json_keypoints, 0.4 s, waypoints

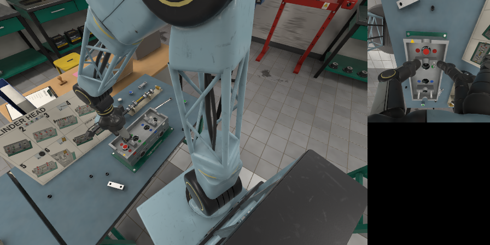R 478 152 176, 2 1 -100, 96 29 2, 39, tips 0 -32 175, 30 123 158, 0 30 178, -30 119 162. Base. Camera -2 158 779, 48 -37 -79, -61 -79 0
{"arm": {"points": [475.6, 150.9, 296.3, 449.6, 143.3, 175.8, 506.0, 160.4, 177.0], "thumb": [0.0, -31.9, 175.4], "index": [30.3, 123.5, 157.9], "middle": [0.0, 30.3, 178.3], "ring": [-30.3, 119.0, 162.0]}, "base": [0.0, 0.0, 0.000]}

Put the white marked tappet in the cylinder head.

{"arm": {"points": [550.9, 94.1, 300.2, 523.5, 86.5, 179.9, 579.8, 103.1, 180.4], "thumb": [0.0, -32.0, 175.3], "index": [30.3, 124.4, 157.0], "middle": [0.0, 30.2, 178.4], "ring": [-30.3, 123.2, 157.7]}}
